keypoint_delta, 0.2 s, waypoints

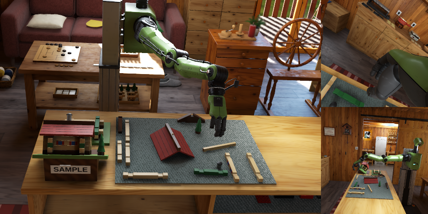R 289 815 1304, 1 100 -1, 1 -1 -100, 27, tips 15 26 124, 24 68 125, 6 68 125, -10 40 66. Base. Camera 1036, 4 49 87, 100 -8 0

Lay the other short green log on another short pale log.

R500521500501500505501499496t500500500i500500500r500500500 B500500500
